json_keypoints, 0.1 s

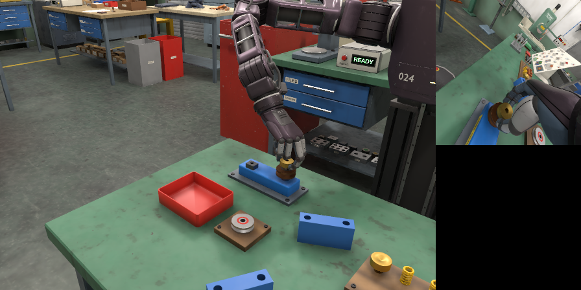R 419 -122 903, 0 0 -100, 5 100 0, 28, tips 13 19 104, 20 59 105, 5 59 105, -8 34 56, -18 33 50. Base. Camera 967 306 1284, -57 -69 -45, -77 64 -1
{"arm": {"points": [418.2, -121.7, 1022.7, 417.5, -145.6, 902.7, 419.8, -97.9, 902.7], "thumb": [12.8, 18.8, 104.3], "index": [19.9, 59.1, 105.0], "middle": [5.2, 59.4, 105.0], "ring": [-8.4, 33.7, 55.8], "little": [-17.5, 33.0, 49.9]}, "base": [0.0, 0.0, 0.000]}

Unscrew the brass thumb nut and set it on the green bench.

{"arm": {"points": [418.9, -121.6, 1023.4, 416.2, -142.8, 903.3, 421.0, -99.2, 903.6], "thumb": [12.8, 22.2, 104.3], "index": [19.8, 60.6, 105.1], "middle": [5.2, 57.4, 105.1], "little": [-17.3, 33.0, 50.1]}, "base": [0.1, 0.0, 0.000]}
